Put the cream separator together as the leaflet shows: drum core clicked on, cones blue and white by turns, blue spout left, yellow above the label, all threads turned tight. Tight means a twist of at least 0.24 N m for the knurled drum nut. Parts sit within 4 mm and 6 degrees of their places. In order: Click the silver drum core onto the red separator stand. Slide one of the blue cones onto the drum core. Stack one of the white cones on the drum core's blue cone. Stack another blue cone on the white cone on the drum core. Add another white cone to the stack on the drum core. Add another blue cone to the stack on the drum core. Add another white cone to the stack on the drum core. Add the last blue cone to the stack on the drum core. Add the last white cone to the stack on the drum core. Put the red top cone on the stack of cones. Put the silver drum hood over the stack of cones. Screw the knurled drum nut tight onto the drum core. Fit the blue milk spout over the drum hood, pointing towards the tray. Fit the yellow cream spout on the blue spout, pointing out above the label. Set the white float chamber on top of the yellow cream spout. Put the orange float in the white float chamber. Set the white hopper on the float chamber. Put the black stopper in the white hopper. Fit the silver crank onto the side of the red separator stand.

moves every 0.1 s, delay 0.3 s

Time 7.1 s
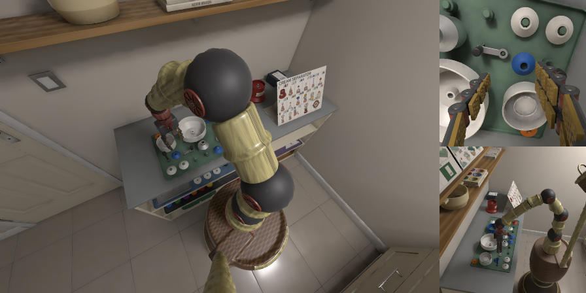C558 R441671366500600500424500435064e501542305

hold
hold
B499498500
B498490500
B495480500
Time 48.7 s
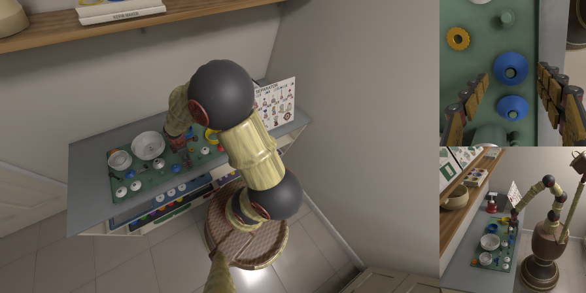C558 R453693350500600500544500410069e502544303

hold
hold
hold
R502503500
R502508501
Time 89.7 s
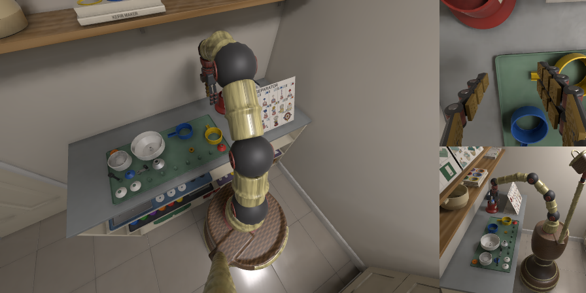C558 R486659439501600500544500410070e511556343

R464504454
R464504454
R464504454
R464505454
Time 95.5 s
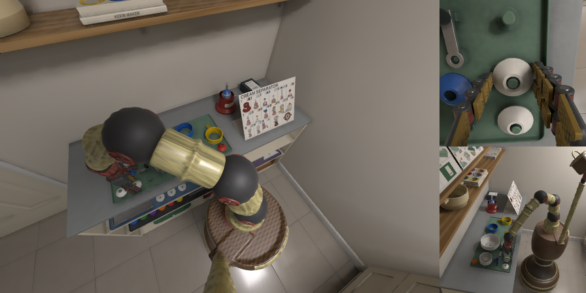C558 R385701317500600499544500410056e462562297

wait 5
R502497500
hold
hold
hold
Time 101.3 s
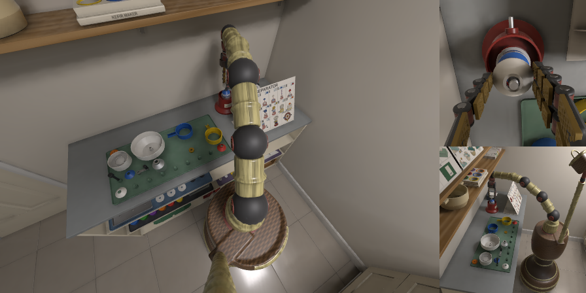C558 R514656473500600500544500410056e521577368

hold
hold
hold
R500500498
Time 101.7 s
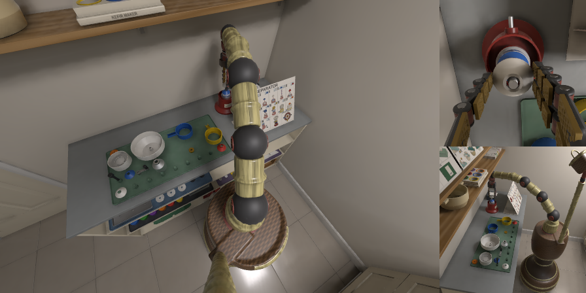C558 R514656472500600500544500410056e521577367

R500503498
R500504498
R499503498
R499501498
hold
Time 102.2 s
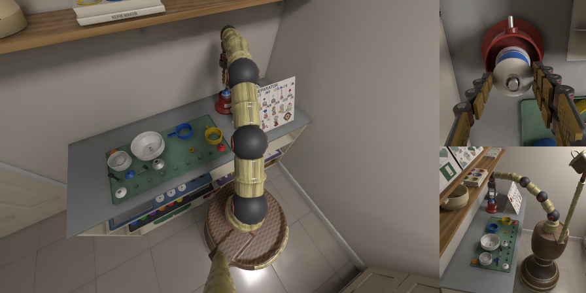C558 R514658472500600500544500410056e521577367

hold
R500498498
R499497498
R499498498
R500499498
R500501498
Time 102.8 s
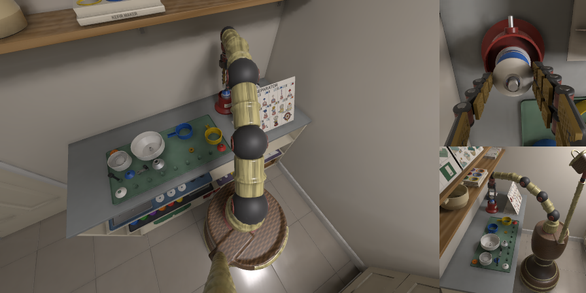C558 R513658472500600500544500410056e521577368

R500501498
hold
R500499498
hold
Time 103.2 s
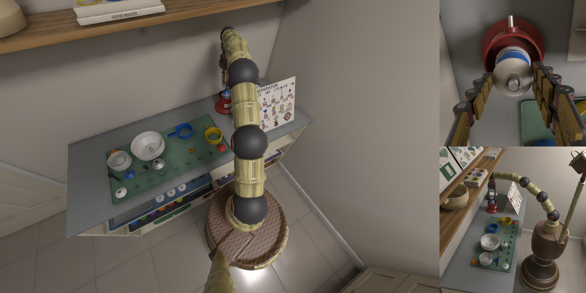C558 R513658472500600500544500410056e521577367

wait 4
R499498497
hold
hold
hold
R500505498
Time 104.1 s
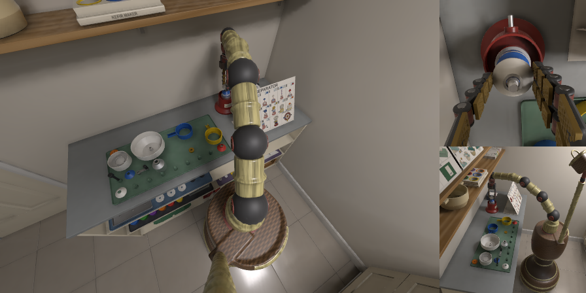C558 R513659472500600500544500410056e521577367

R500511498
R500515498
R500515499
R500513499
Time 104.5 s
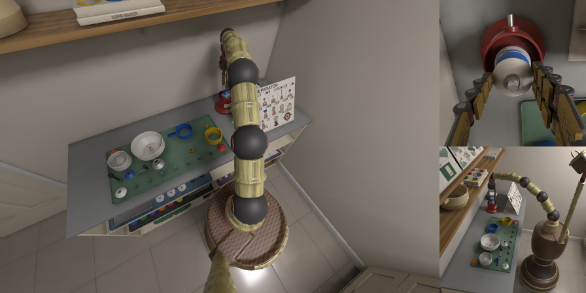C558 R513661472500600500544500410056e521577367

R500509498500500500514
R500503498
hold
hold
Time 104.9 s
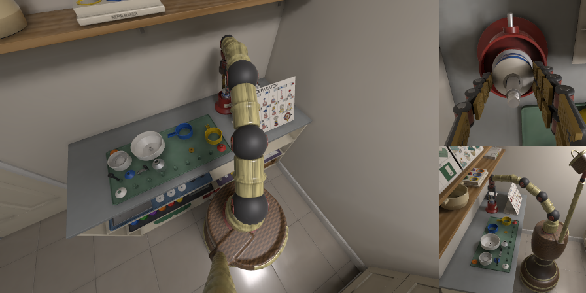C558 R513668472500600500544500410056e521579368

hold
hold
hold
hold
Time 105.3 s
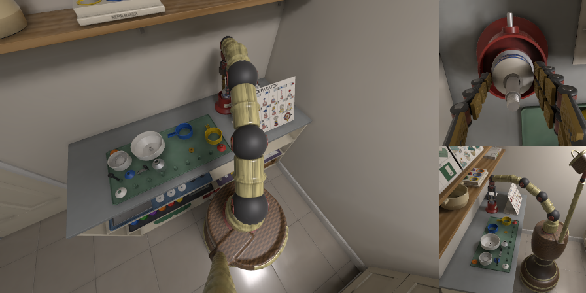C558 R513668472500600500544500410064e521580368

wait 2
R500489498
R500480498
R498475497501501500500
R495480492500502500500
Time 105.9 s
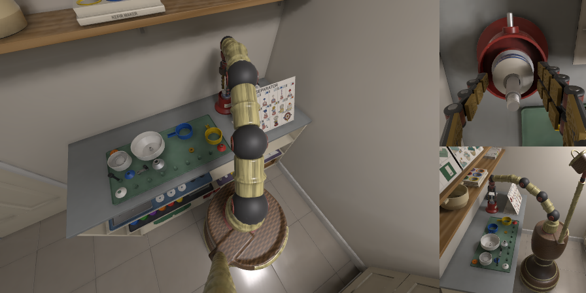C558 R513668472500600500544500410070e521580368

R485486483500504500500
R474491473500505500500
R464493464500505500500
R460495459500504500500
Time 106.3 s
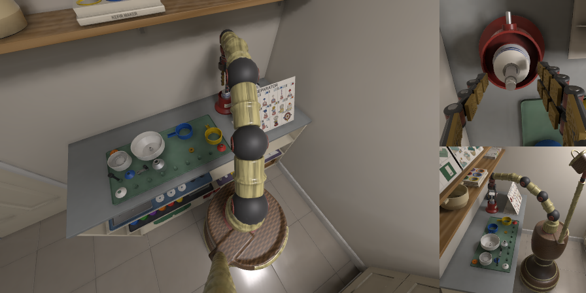C558 R512660470500600500542500409070e520577366

R459496458500504500500
R459498458499504500500
R459499458499504500500
R459499458499504500500
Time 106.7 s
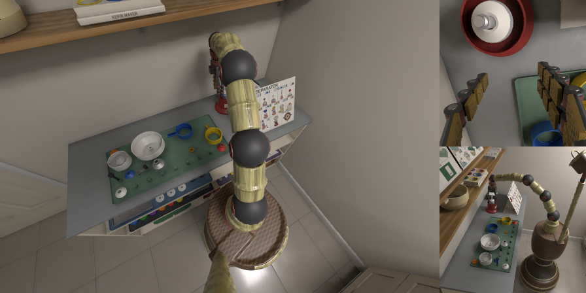C558 R497658456500600501536501407070e515566356

R458499457500504500500
R458500457500504501500
R459500458499504501500
R459500458499503501500
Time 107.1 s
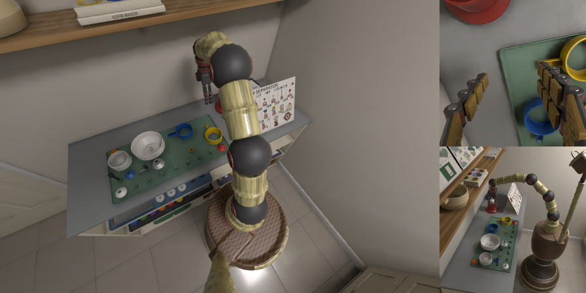C558 R479659440501600501530500405070e509557344

R458501459499503500500
R458502458499503500500
R459502458499504501500
R460503458500504501500
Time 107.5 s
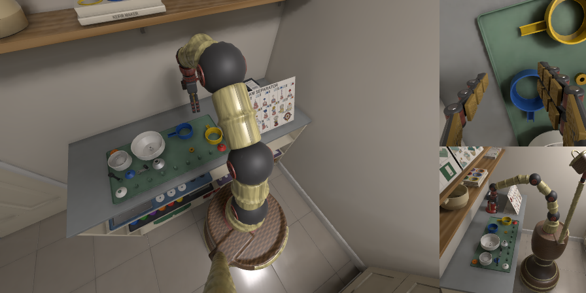C558 R462660423500600501525501403070e503552334

R460503459500503501500
R459503459499503500500
R459504459499503500500
R460505459499503501500
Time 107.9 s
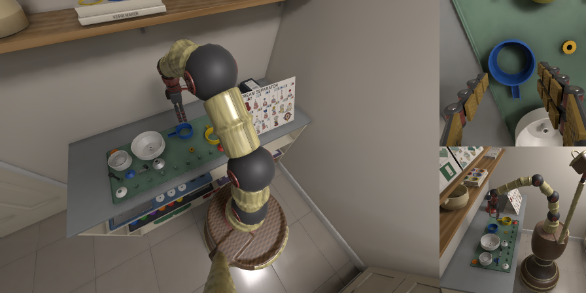C558 R445661406500600501520501402070e498549326

R460505459499503501500
R460505459499504501500
R460506459500503501500
R461507460500503501500
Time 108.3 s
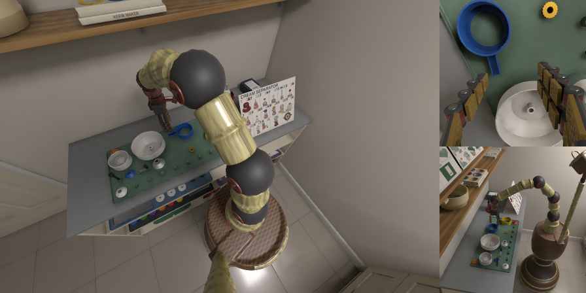C558 R427664389501600501515500401070e492549319

R461507460499503501500
R461508460499504501500
R460510461499504501500
R461511461499504501500
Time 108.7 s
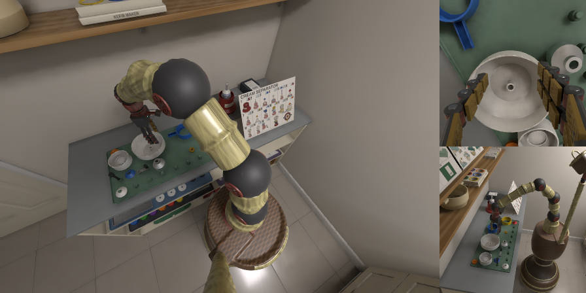C558 R410667372501600501510501401070e484550314

R461513460499504501500
R461514461500504501500
R463517461500504501500
R464520463499504501500
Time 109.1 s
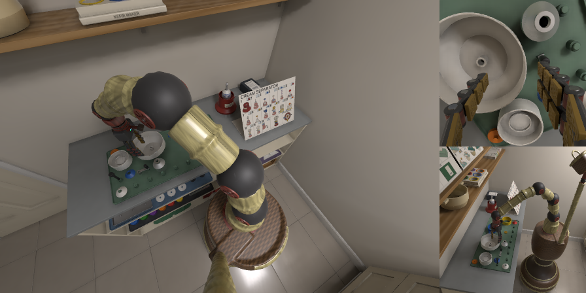C558 R393672356501600500504500400070e475553310

R467527467499505501500
R473532473499505501500
R484531483500504502500
R494523493500502502500
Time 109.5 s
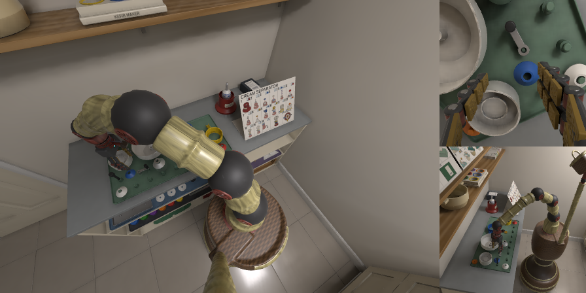C558 R377680340501600500498500400070e464559306

R500511499
hold
hold
R502499500
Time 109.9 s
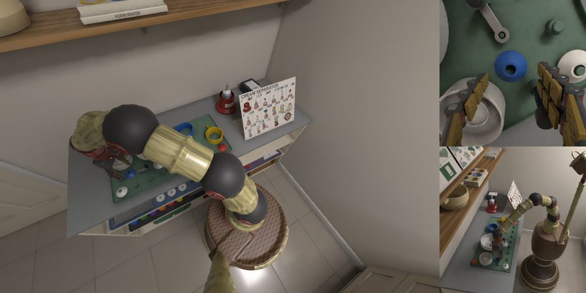C558 R371692334500600500493500400070e456567304

hold
hold
R502498501
R503498502
